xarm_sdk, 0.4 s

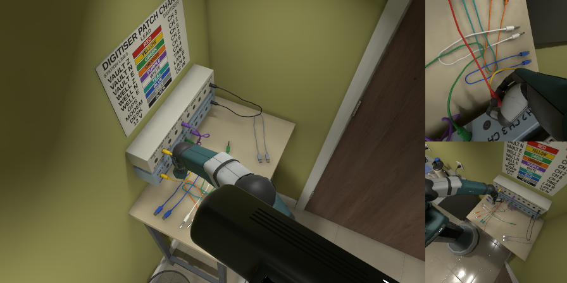R 380 622 969, 69 43 -58, -65 1 -76, 1, tips 19 34 106, 19 57 108, 6 45 63. Base. Camera -107 192 2004, 49 29 -82, 46 -89 -4
arm.set_servo_cartesian([380.4, 621.5, 968.7, -127.5, 16.5, -70.2])
arm.set_gripper_position(12)
arm.move_thumb(19.2, 34.3, 105.8)
arm.move_index(18.5, 56.7, 107.6)
arm.move_middle(6.3, 44.6, 62.6)
base.move(0.0, 0.0, 0.0)

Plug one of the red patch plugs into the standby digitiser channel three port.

arm.set_servo_cartesian([380.5, 614.6, 978.8, -126.0, 16.3, -67.3])
arm.set_gripper_position(0)
arm.move_thumb(19.3, 49.9, 97.0)
arm.move_index(22.3, 40.6, 96.9)
arm.move_middle(6.2, 44.6, 62.6)
